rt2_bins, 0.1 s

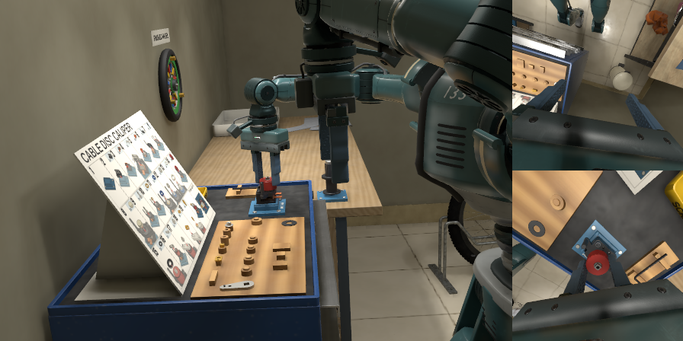R 412 -410 77, 0 0 -100, 77 -63 0, 39. L 326 183 263, 0 0 -100, 0 100 0, 110. Base. Camera 419 954 466, 1 -97 -26, -100 1 -8

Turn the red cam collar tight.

0 128 128 128 128 128 128 176 128 128 128 128 128 128 0 128 128 128
